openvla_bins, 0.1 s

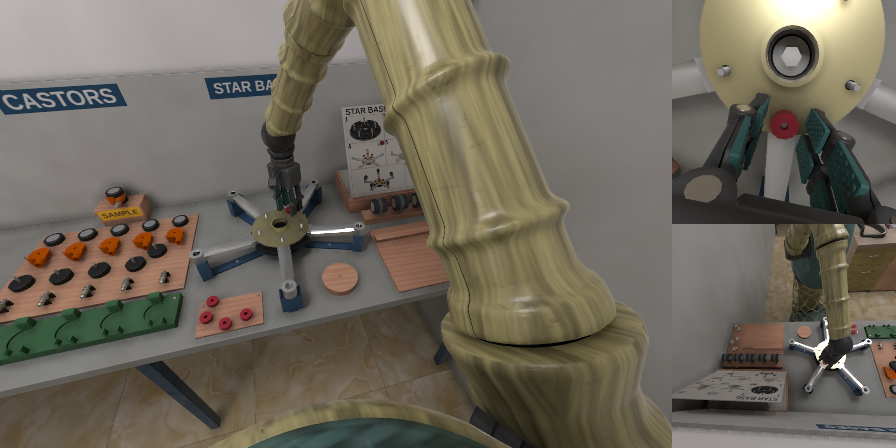R -146 -59 852, 1 75 66, -85 -35 40, 40. Base. Head -24 42. Camera 625, 0 -75 -66

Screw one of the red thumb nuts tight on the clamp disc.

128 128 128 127 97 100 91 128 128 128 128 128
